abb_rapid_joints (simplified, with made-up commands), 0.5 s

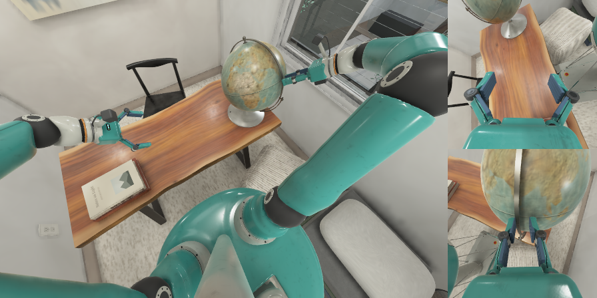R joints 59 10 90 43 69 79, 413 -522 1086, 66 38 -65, 42 -90 -10, 26. L joints -5 24 101 37 56 49, 494 40 1072, 5 -77 -64, -90 23 -36, 96. Torso joints 541. Camera 114 -33 1497, 38 -23 -90, -53 -85 0
T_ROB_R: MoveAbsJ [58.8,10.4,89.7,42.9,69.2,79.2], v10, fine, tool0;
T_ROB_R: g_MoveTo 25.8;
T_ROB_L: MoveAbsJ [-4.7,23.9,100.8,37.3,55.7,48.7], v10, fine, tool0;
T_ROB_L: g_MoveTo 96.0;
Set_torso [540.9];

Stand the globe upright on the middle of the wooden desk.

T_ROB_R: MoveAbsJ [58.1,10.6,90.6,43.1,67.9,79.0], v20, fine, tool0;
